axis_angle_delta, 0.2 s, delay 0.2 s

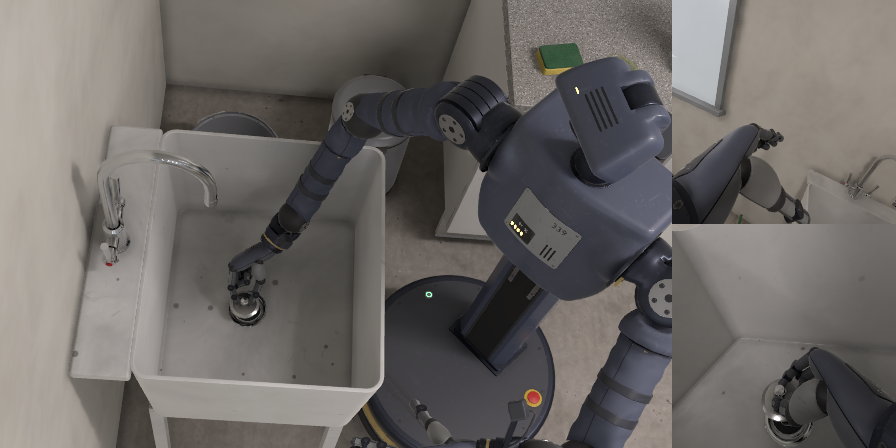R 411 -408 63, 47 54 -70, 72 -69 -5, 5, tips 16 34 124, 17 62 125, 6 45 62, -10 43 56, -22 41 51. L 570 68 707, 2 -87 -49, -97 10 -21, 96, tips 15 12 123, 21 -106 124, 4 -106 125, -13 -107 122, -28 -104 102. Camera 983 175 2037, -39 -26 -88, -72 68 11

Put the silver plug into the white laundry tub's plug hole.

right position: -1.2 0.1 -1.6; rotation: -0.81 -0.40 -0.43 3.1; gripper: 0.0; thumb: 0.3 2.1 -0.8; index: 0.2 -2.1 -0.8; middle: 0.0 0.0 0.0; ring: 0.0 0.0 0.0; little: 0.0 0.0 0.0
left position: 0.0 0.0 0.0
